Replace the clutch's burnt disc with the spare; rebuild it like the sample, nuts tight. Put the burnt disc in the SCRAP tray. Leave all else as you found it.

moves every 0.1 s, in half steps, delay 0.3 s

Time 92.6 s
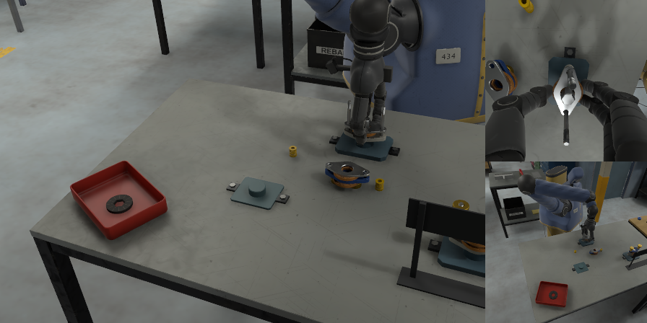C537 R552680514500600500543500590046t500466677i515535679m485534679e478573596

hold
hold
hold
hold
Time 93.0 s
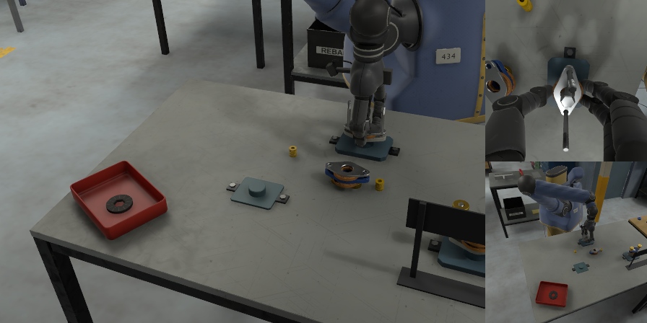C537 R552681514500600500543500590046t500466677i515535679m485534679e478573596

R501494504t500487498i500510497m500510497
Rt500485498i500511497m500511497
R503494503t500482497i500514497m500514497
R503490501t500493500i500506500m500507500
R501464502t500500501i500501501m500502501
R501436502t500504501i500498501m500499501
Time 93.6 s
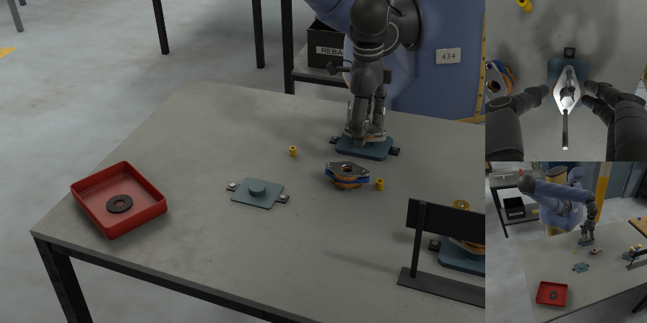C537 R552680515500600500543500590070t500452675i515545676m485544676e478573597

R501422504
R502422499m500499500
R495422487
R488426470
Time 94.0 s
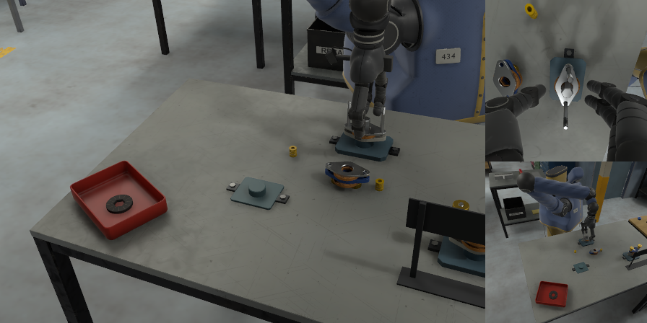C537 R552669515500600500543500590071t500453675i515546677m485546677e481569602

R472452434
R455480402
R445502382
R447518388
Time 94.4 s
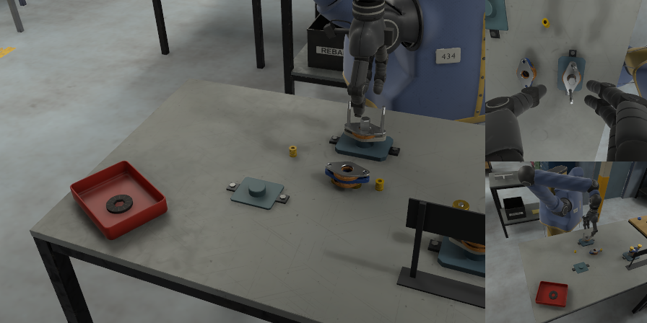C537 R550656510501600500543500590070t500453675i515546677m485546677e486564605

R465556423
R484590465
R494594491
R501574502
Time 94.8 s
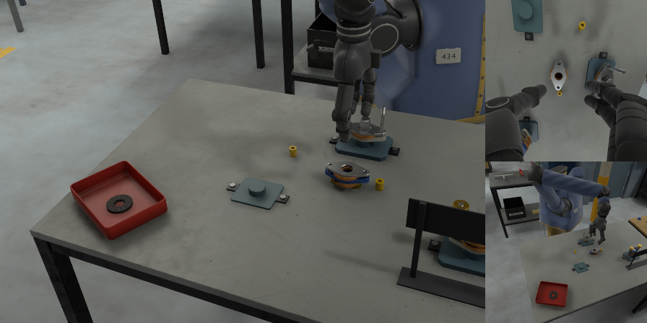C537 R539660485501600501543499590070t500453675i515546677m485546677e493562588

R503542503
hold
hold
hold
